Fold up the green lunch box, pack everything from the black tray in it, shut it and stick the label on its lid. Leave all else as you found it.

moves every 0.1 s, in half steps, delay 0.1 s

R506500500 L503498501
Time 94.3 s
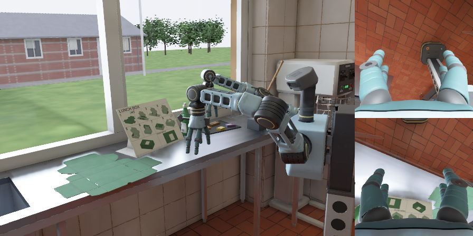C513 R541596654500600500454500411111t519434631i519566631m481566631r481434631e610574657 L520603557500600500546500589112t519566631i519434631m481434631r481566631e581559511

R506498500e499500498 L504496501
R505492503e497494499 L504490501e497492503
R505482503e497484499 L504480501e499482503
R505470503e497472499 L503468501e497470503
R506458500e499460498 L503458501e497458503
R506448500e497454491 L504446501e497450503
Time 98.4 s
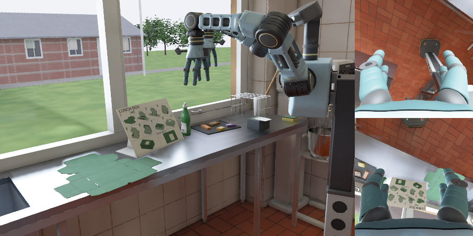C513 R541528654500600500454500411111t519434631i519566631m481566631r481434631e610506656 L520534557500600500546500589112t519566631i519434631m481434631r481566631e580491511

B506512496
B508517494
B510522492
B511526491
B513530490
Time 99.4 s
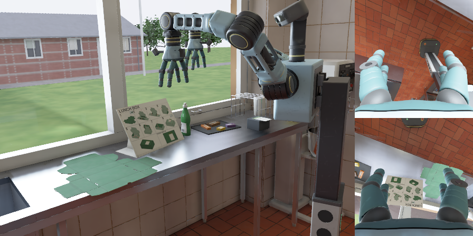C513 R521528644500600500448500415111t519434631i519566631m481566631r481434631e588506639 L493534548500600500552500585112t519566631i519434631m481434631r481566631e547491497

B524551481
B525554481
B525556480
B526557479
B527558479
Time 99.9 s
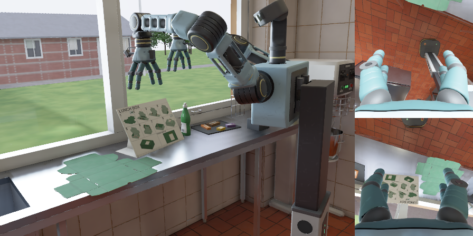C513 R499528634500600500442500419111t519434631i519566631m481566631r481434631e566506625 L465535541500600500558500581112t519566631i519434631m481434631r481566631e515491486

B528560479
B528561478
B528561478
B528560479
B528560479
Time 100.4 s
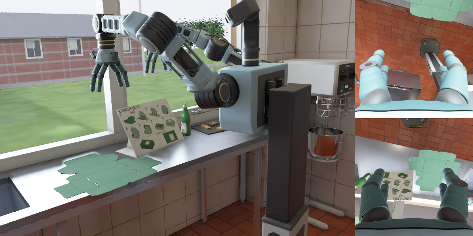C513 R474528625500600500435500424111t519434631i519566631m481566631r481434631e540506611 L433535535500600500565500576112t519566631i519434631m481434631r481566631e478491476

B528559478
B527558479
B526556480
B525554480
B524552481
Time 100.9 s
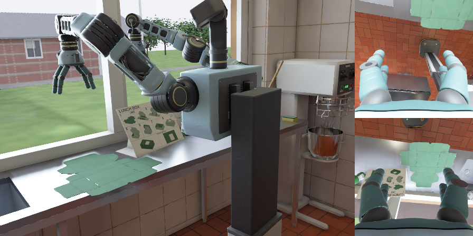C513 R450528619500600500430500429111t519434631i519566631m481566631r481434631e515506600 L401535533500600500570500571112t519566631i519434631m481434631r481566631e442491470

B522550483
B521546484
B520543484
B518540485
B516536487
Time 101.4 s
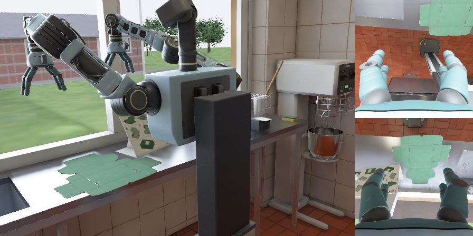C513 R430528615500600500425500434111t519434631i519566631m481566631r481434631e494506592 L376535532500600500575500566112t519566631i519434631m481434631r481566631e413491467

B515532489
B513528490
B510523492
B508518493
B506514495
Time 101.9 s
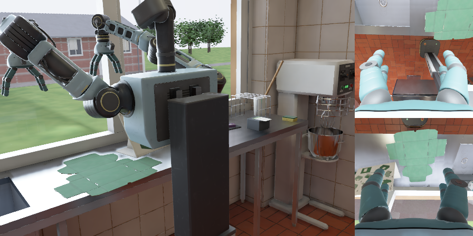C513 R417528614501600500423500437111t519434631i519566631m481566631r481434631e482506589 L360535533501600500577500563112t519566631i519434631m481434631r481566631e397491467

B504509497
B502504498
hold
hold
hold
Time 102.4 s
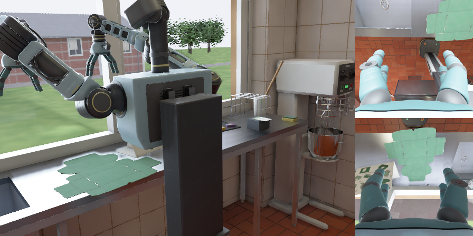C513 R415528614500600500422500437111t519434631i519566631m481566631r481434631e480506588 L357534533500600500578500563112t519566631i519434631m481434631r481566631e394491467

hold
hold
hold
hold
hold
